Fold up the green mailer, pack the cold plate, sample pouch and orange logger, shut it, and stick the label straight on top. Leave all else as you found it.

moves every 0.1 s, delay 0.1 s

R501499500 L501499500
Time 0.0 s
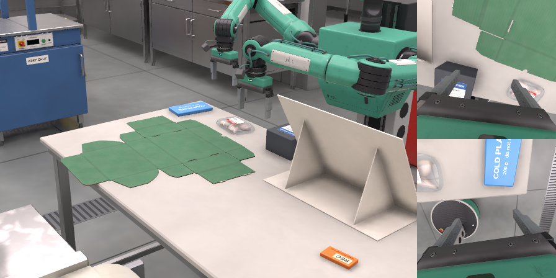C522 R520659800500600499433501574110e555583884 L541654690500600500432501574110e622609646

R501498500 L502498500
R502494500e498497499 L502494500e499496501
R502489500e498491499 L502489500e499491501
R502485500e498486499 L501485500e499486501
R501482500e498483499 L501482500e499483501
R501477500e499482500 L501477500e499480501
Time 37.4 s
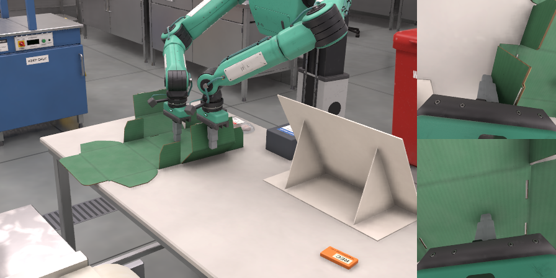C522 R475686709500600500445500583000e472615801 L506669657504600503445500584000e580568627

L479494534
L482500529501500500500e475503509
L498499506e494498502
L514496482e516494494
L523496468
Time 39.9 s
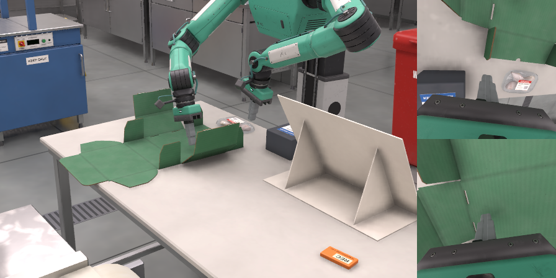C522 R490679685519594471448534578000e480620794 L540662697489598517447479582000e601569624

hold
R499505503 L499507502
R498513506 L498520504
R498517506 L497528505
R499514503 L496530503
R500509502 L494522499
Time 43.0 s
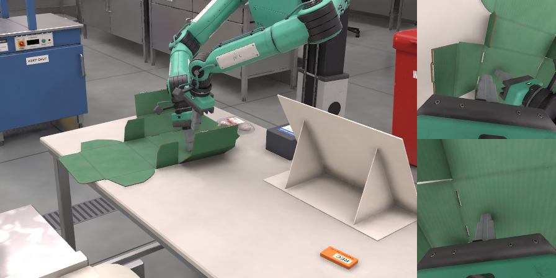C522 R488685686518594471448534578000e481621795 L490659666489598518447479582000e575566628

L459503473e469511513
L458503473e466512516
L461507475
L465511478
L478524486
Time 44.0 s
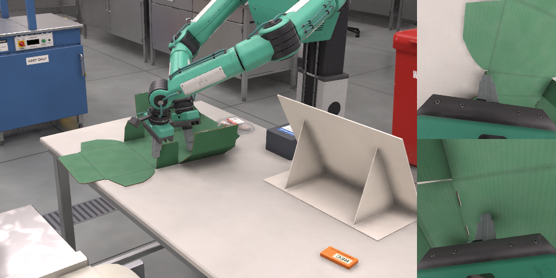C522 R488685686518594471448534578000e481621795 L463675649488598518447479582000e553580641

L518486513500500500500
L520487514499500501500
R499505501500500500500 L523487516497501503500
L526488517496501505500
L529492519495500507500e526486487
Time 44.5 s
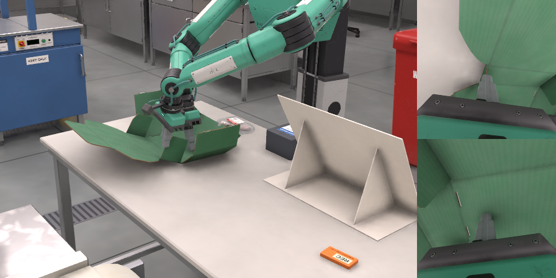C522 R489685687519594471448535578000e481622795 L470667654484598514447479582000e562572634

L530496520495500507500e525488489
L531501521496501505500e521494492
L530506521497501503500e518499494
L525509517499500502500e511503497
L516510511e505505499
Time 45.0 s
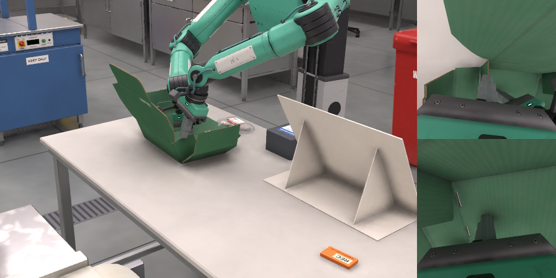C522 R489685687519594471448535578000e481621795 L484664663472596507450480584000e575567628

L509509506500500499500
L507509505
L505508503
hold
hold
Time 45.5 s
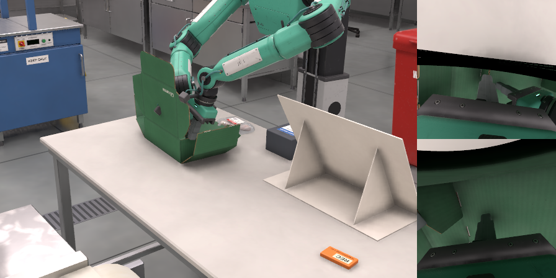C522 R489685687519594471448535578000e481622795 L490667666471595507450479584000e578568628

R498501502501501500540
R494483509501502500540e493497508
R490464519503505501540e484492517
R489453529508517503527e480488519
R492454536514529504500 L501503501
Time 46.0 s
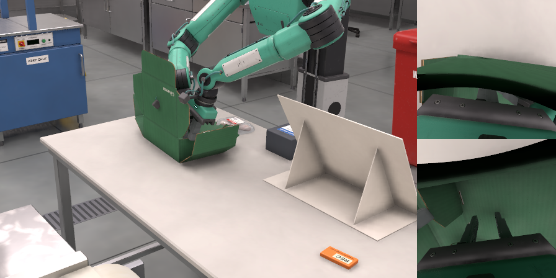C522 R487678690518594472451533581043e478620798 L489668666471596507451479584000e577568628

R493457540517537504500
R494460542516541504500
R496468545510543504500e493500518
R498476547502544505500e497510530
R499484549494544507500e493508544
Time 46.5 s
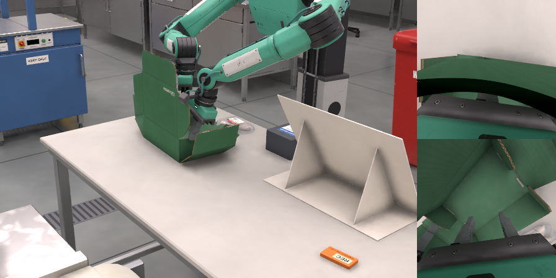C522 R483657711500600491511509599052e470616807 L490668666471596507451479584000e578568628

R500489550488543508500e492505552
R500492552485543509500e492500554
R500493548485541508500e491493546
R501495530491526505500e493492526
R501498511e497496508
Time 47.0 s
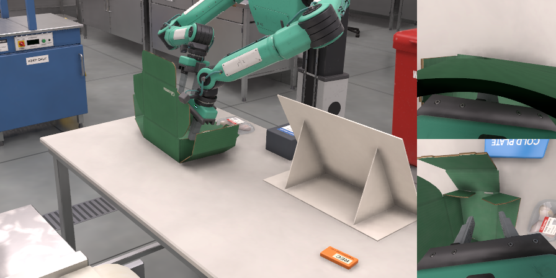C522 R483651737474595481574532559052e467617833 L490668666471596507450479584000e578568628

R500500501500501500500e499499500
hold
R501503501
R503519503500501500500
R503534505500502500500
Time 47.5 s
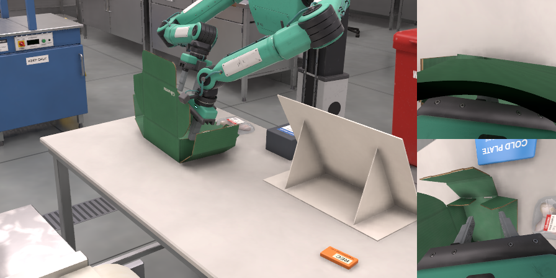C522 R483651739471594481578534552052e466616835 L490668666471596507451479584000e578568628

R495526500
R486507492500501500500
R480498487
R480499487502500498500
R480503488504500495500
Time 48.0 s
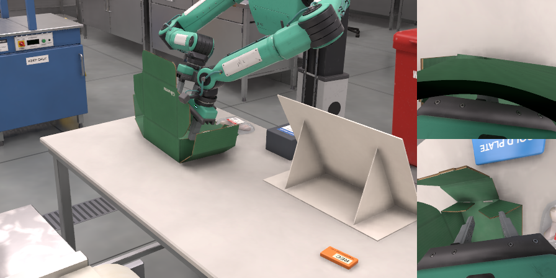C522 R479660737471594482580534550052e467618835 L490668666471596507450479584000e578568628

R481506489506500491500
R482509489507500489500
R482511490507500489500
R483513491508500488500
R485513492508500488500
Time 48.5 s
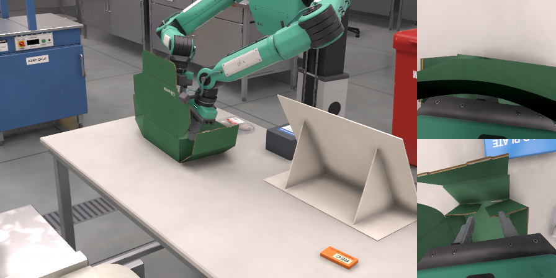C522 R469662731487599492584515553052e465615827 L490668666471596507450479584000e577569628

R490512495505500493500
R496510498501500497500
R499510501500500499500
R500511502 L501500500499500499500
L502484503498499495500
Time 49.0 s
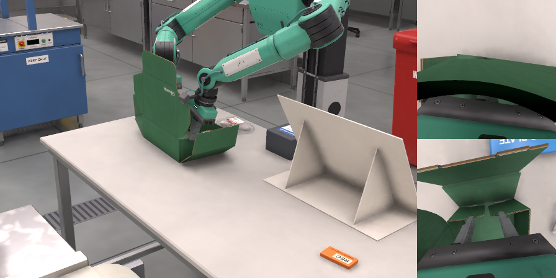C522 R464666728500600499585500553051e465614821 L490668666471596507451479584000e578568628

R503509503 L504469506497498490500
L503472506498499492500
hold
L501498501
hold
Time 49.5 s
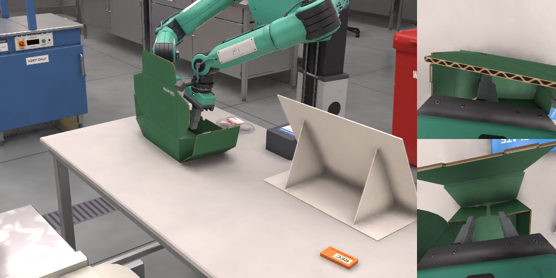C522 R464667727500600499585501553051e465614821 L491659668481598504448486584000e575564628

L502496501500500499540
L509482502498500492540e494486501
L518469500496501486540e492478502
Re504504499 L523469493497501486540e502480499
L527480483498501491525e515488496
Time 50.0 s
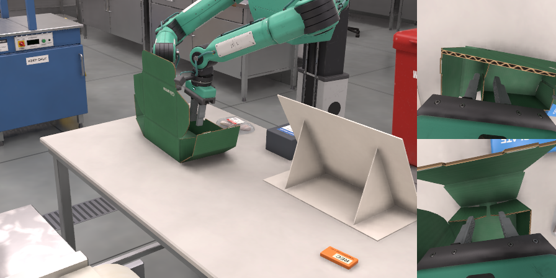C522 R464667727500600499585501553051e466614821 L494652667491600502447494585040e574559628

L530492473499500495500e527495493
R503507503501500500500 L530497467e532498493
L530500465
L530501466
L528502468
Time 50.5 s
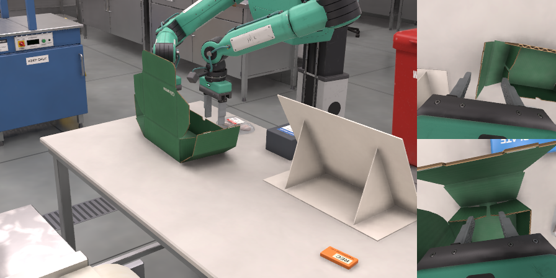C522 R464667727499600500585501553051e466615821 L509647653500600500447499585065e590555624

L525507472
L515520483e509507499
L504530496e491508500
R502507503 L494524511
L488511521
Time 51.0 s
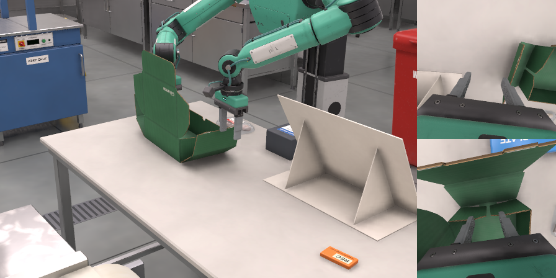C522 R464666727499600500585501553051e466614821 L519655641500600501447499585065e600558623

L484501526
L483498528
L483496529e472499504
L483497529
L482500529
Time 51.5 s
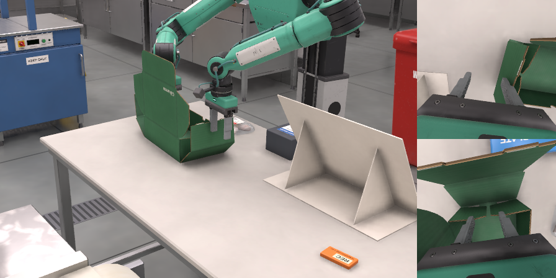C522 R464666727499600500585501553051e466614821 L511658653500600500447500585065e588559625

L483503528
L483506527
L484510526
L485514526e470507510
L485516524
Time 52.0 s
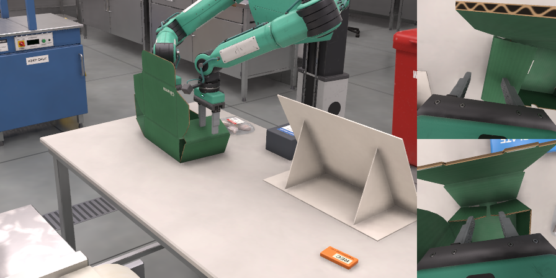C522 R464666727499600500585501553051e466614821 L502660668500600500447500585065e574562628

L486514520498500503500
L487513515495500507500
L489512509493500511500
L491514504492500513500
L493516501492500513500
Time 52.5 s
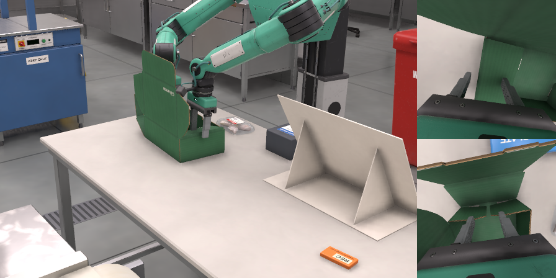C522 R464666727500600499585501553051e466614821 L495668677491599494447500585065e565566632

L495516499492500511500
L498510499495500507500
hold
hold
hold
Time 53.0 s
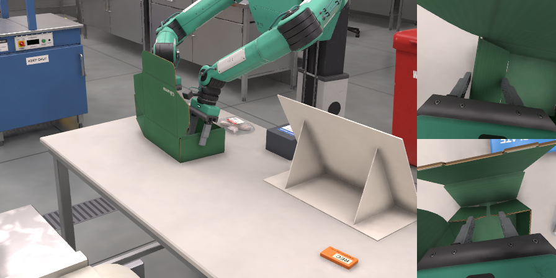C522 R464666727500600500585501553051e466614821 L493674677475596485447500585065e565572633

hold
R502505503 L504506491500500500460e502499499
R502503503 L507513483500500500460
R502502503 L507519485499500500490
R502500502 L504519494499500500477
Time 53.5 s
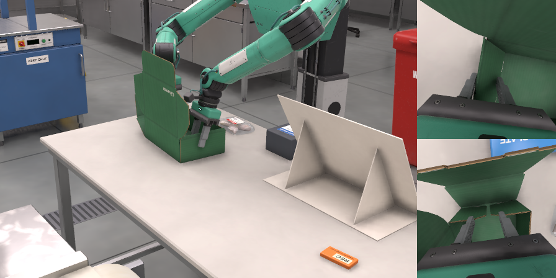C522 R464666728500600500585501553052e466614821 L494676673475596485447500585031e567572632

L502514499
L501505500500500500500
hold
hold
hold
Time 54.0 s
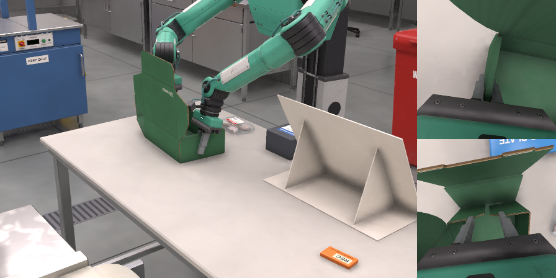C522 R464666728500600500585500553052e466614821 L495682671475596484447500585010e567575632

hold
hold
hold
L500502502
L501506501
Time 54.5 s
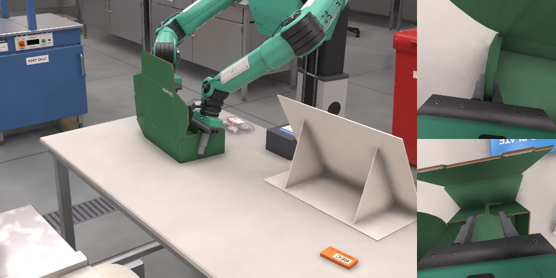C522 R464666728500600500585500553052e466614821 L495682671475596484447500585009e567575632

L501510501
L501513501
L501515501
L500516501
L501519501e493510505
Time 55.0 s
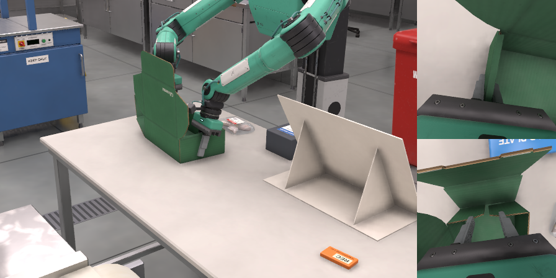C522 R465666728500600500585500553052e466614821 L495684671475595484447501585009e567576633

L500521501
L500520501
L500518501
L500512500
L500505500
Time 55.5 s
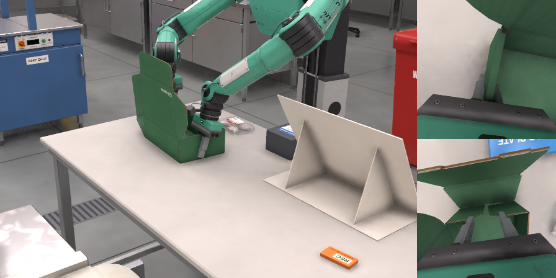C522 R465666728500600500585500553052e466614821 L495685671476596484447501585009e565576633

L500504500
hold
hold
R500479506500494500513
R501457512500486500500
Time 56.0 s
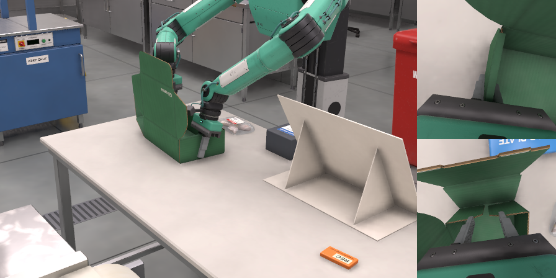C522 R465666728500600500585500553052e466614821 L495685671477596485447500585009e566576633

R498447517500472500500
R494453523500461499500
R484468531501456499500e485474529
R475484539501455500500e489480537
R470495544501455500500
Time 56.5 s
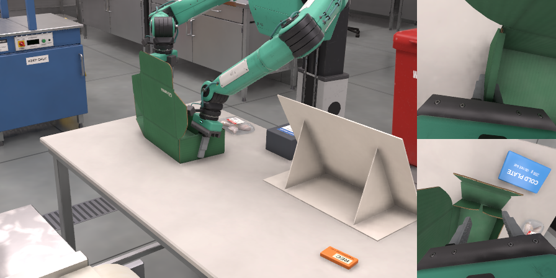C522 R462645738500600500546500589065e458601831 L495685671477596485447500585009e566576633

R467499546501456499500
R466500545501456499500 L500504500
R467503544500457500500
R475512535500466500500
R484524524501477500500
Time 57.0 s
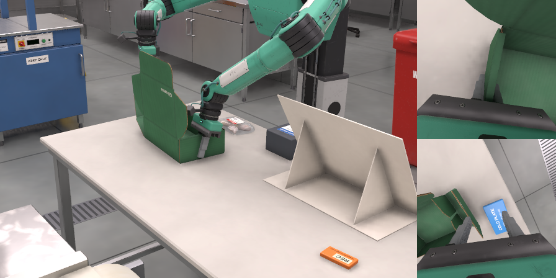C522 R445644761500600500467500594065e456592854 L495685671477596485447500585009e566576633

R492537511501488500500 L500504500
R499543502
R505536493
R509521487
R514502479
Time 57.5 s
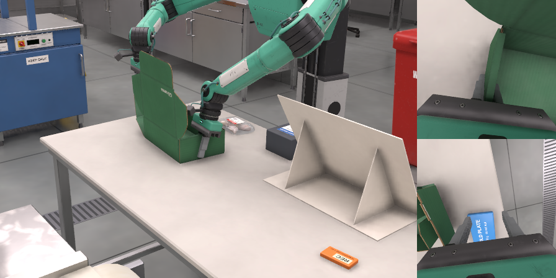C522 R441662767501600500448500585065e458596857 L495685671477596485447500585009e566576633

R518489473
R520483470
R520485469
R520489469
R521492468
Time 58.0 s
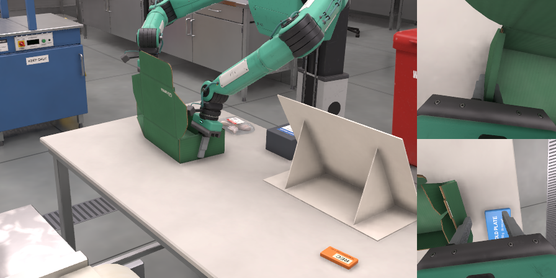C522 R449659753500600500448500585065e457598845 L495685671477596485447500585009e566576633

R521497468
R521503468e505510467
R521510469
R520514470499499500500
R517518473499499501500
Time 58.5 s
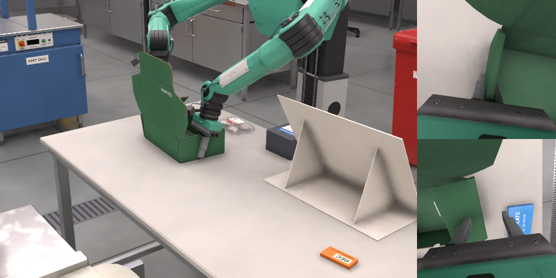C522 R460658736500600500448500585065e458601828 L495685671477596485447500585009e566576633

R514519476498500504500
R508518480494500509500
R503516484491500513500
R498517491490500515500
R496518495491500514500
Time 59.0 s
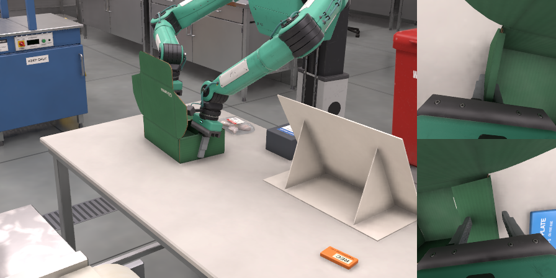C522 R466668723489599493448500585065e461606819 L495685671477596485447500585009e566576633

R498512499494499509500
R499504500
hold
hold
R493506509500500500460
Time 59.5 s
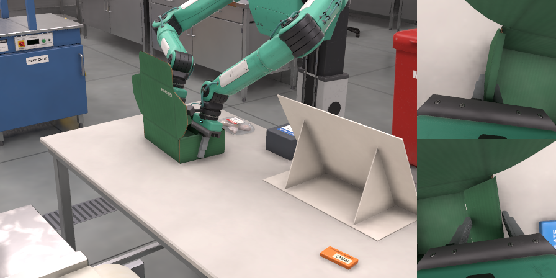C522 R465673722475596484447500585065e462609821 L495685671477596485447500585009e566576633

R487513516500500500460
R488520515501501500460
R494520507501500500473e505509504
R497515504501500501500
hold
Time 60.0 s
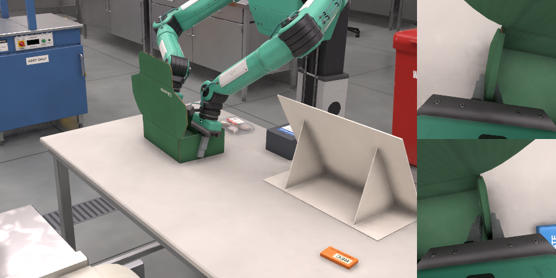C522 R461678726476596484447501585011e463610826 L495685671477596485447500585009e566576633

hold
hold
R501504501501500500497
hold
hold
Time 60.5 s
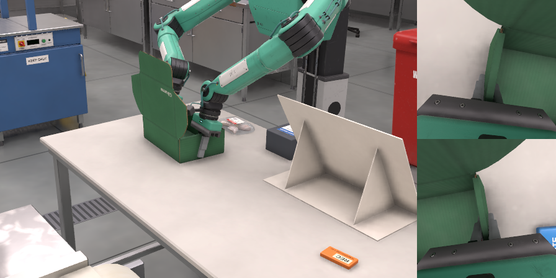C522 R460680726475595485448500585008e463611825 L495685671477596485447500585009e566576633

R501506501
R501509501
R501514501
R501518502
R501521502
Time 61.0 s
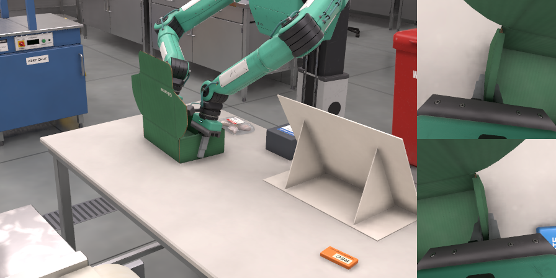C522 R460680726474595484448500585009e463611825 L495685671477596485447500585009e566576633

R501523502
R501524502501499499500
R501523502
R501523502
R501521502
